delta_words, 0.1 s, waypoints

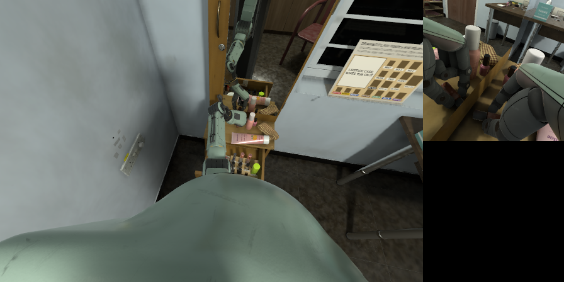R 156 843 649, 3 93 37, 100 0 -6, 2, tips 20 41 148, 21 71 150, 8 53 79, -13 50 70. Base. Camera 1005, 0 86 51, 100 0 0

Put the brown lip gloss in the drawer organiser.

R left 17 up 11 near 9 ccw 11 close 2t500504499i501495498m500501498r500501498 B500500500
